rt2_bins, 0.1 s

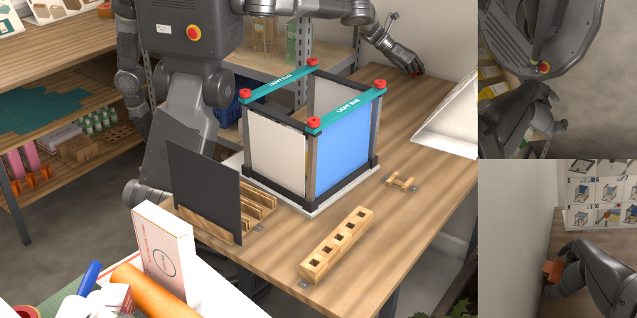R 568 -599 828, 53 -31 -79, -51 -86 0, 49, tips 14 3 125, 15 90 125, 7 44 74, -10 40 66, -21 39 60. L 56 309 388, 14 72 -68, -8 69 72, 27, tips 15 -17 124, 15 -76 126, 7 -44 74, -10 -40 66, -21 -39 59. Base. Camera -1290 -792 1629, 74 38 -56, 43 -90 -5

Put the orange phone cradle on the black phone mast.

0 128 128 126 128 128 128 137 128 128 128 128 127 128 128 128 128 128 128 128 128 128 128 128 128 128 128 128 128 183 128 128 128 128 128 128 128 128 128 128 128 128 128 128 128 128 128 128
